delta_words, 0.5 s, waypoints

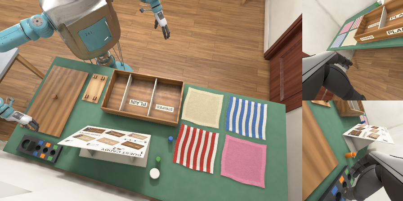R -736 932 211, -8 91 -40, 98 0 -19, 38, tips 15 20 124, 21 73 125, 4 74 125. L 29 884 856, 0 100 0, -61 0 79, 96, tips 15 12 123, 21 -106 124, 4 -106 125. Base. Camera 1063, -4 93 37, 100 4 0

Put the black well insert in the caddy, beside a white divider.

R left 41 down 27 near 64 tipnear 3 cw 5t500500500i500500500m500501500 B500500500
